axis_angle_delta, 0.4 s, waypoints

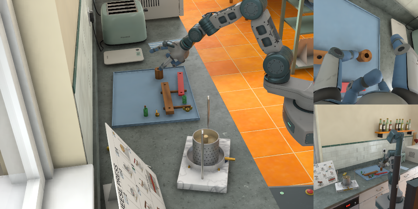R 687 -330 999, 60 -31 -74, -47 -88 -1, 63, tips 0 -39 158, 93 0 157, 0 43 157, 23 0 98. Base. Camera 664 1515 1927, 4 -85 -53, -100 -1 -6

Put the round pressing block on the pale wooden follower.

position: 1.5 -0.8 -1.8; rotation: -0.20 -0.09 0.98 0.6; gripper: 6.3; thumb: 0.0 0.1 0.0; index: 0.0 0.0 0.0; middle: 0.0 0.1 0.0; ring: 0.0 0.0 0.0
base: 0.0 0.0 0.0
